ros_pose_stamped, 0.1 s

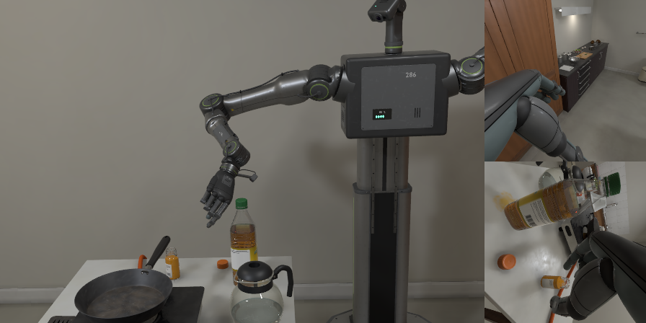R 401 -665 1016, 8 -56 -82, 99 15 0, 34, tips 18 20 148, 18 92 149, 8 52 88, -12 48 78, -25 46 70. L 433 413 1535, 49 -24 -84, -62 -77 -15, 114, tips 18 13 147, 25 -124 148, 5 -124 149, -15 -125 145, -33 -123 122. Camera 1987 -413 1656, -96 -8 -27, -7 100 -6
right_pose: {position: {x: 0.4009, y: -0.6647, z: 1.0156}, orientation: {x: 0.624, y: 0.723, z: -0.194, w: 0.224}}
right_gripper: {position: 0.0342}
right_thumb: {thumb_x: 0.0179, thumb_y: 0.0197, thumb_z: 0.1477}
right_index: {index_x: 0.0185, index_y: 0.0918, index_z: 0.1489}
right_middle: {middle_x: 0.0079, middle_y: 0.0518, middle_z: 0.0879}
right_ring: {ring_x: -0.0123, ring_y: 0.0478, ring_z: 0.0782}
right_little: {little_x: -0.0252, little_y: 0.0461, little_z: 0.0704}
left_pose: {position: {x: 0.4331, y: 0.4125, z: 1.5345}, orientation: {x: 0.898, y: -0.338, z: 0.282, w: 0.025}}
left_gripper: {position: 0.1142}
left_thumb: {thumb_x: 0.0179, thumb_y: 0.0126, thumb_z: 0.1470}
left_index: {index_x: 0.0251, index_y: -0.1241, index_z: 0.1484}
left_middle: {middle_x: 0.0048, middle_y: -0.1245, middle_z: 0.1491}
left_ring: {ring_x: -0.0149, ring_y: -0.1253, ring_z: 0.1446}
left_little: {little_x: -0.0334, little_y: -0.1230, little_z: 0.1224}

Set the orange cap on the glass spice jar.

right_pose: {position: {x: 0.3834, y: -0.6363, z: 0.9725}, orientation: {x: 0.571, y: 0.749, z: -0.203, w: 0.269}}
right_gripper: {position: 0.0344}
right_thumb: {thumb_x: 0.0173, thumb_y: 0.0192, thumb_z: 0.1485}
right_index: {index_x: 0.0177, index_y: 0.0921, index_z: 0.1495}
right_middle: {middle_x: 0.0081, middle_y: 0.0518, middle_z: 0.0884}
right_ring: {ring_x: -0.0127, ring_y: 0.0478, ring_z: 0.0785}
right_little: {little_x: -0.0245, little_y: 0.0462, little_z: 0.0706}
left_pose: {position: {x: 0.4326, y: 0.4128, z: 1.5344}, orientation: {x: 0.898, y: -0.338, z: 0.282, w: 0.025}}
